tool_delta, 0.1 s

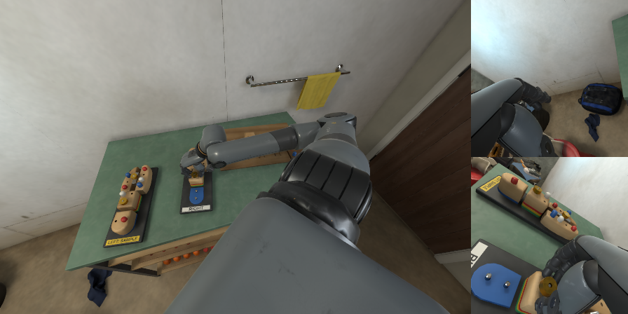R -167 542 361, 2 100 1, -100 2 8, 28, tips 16 24 124, 25 69 125, 6 69 125, -13 42 59. L -559 273 -204, 0 100 0, 79 0 -61, 96, tips 17 13 122, 29 -106 123, 6 -107 125, -18 -107 121. Base. Head -52 50. Camera 630, 0 77 64, 100 0 0

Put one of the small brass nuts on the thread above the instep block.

R498500499499500454499t500500500i500500500m500500500r500499504 L500500500 B500500500
